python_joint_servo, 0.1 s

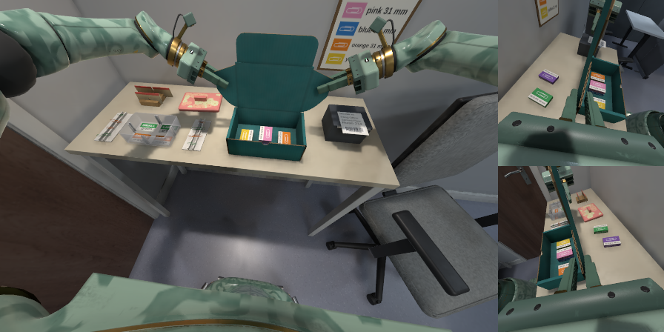R joints 116 33 -117 57 -30 74 -108, 679 -142 169, 7 85 -53, 100 -9 -1, 14. L joints 117 31 -122 56 -26 75 -111, 680 144 163, 6 -85 -53, -100 -8 1, 15. Torso joints 195. Base. Camera 203 9 435, 56 7 -83, 12 -99 0
right.servo_j([2.027, 0.570, -2.047, 0.991, -0.531, 1.293, -1.889])
right.gripper.move(0.014)
left.servo_j([2.051, 0.545, -2.136, 0.970, -0.451, 1.307, -1.945])
left.gripper.move(0.015)
torso.move(0.195)
base.move(0.000, 0.000, 0.000)

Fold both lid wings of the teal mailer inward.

right.servo_j([2.095, 0.534, -2.219, 0.994, -0.357, 1.283, -1.971])
right.gripper.move(0.000)
left.servo_j([2.051, 0.546, -2.137, 0.974, -0.450, 1.305, -1.944])
left.gripper.move(0.000)
